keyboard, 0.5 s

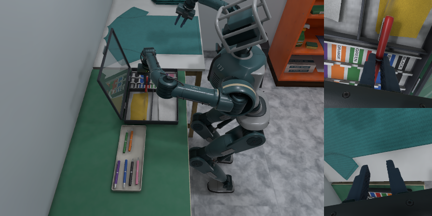R 107 940 1539, -38 92 6, 92 39 -11, 30. L -88 1086 1157, -10 100 0, -99 -10 3, 10. Base. Camera 1148, 0 75 66, 100 0 0

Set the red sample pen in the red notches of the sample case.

L> d6 f3 w61 x10
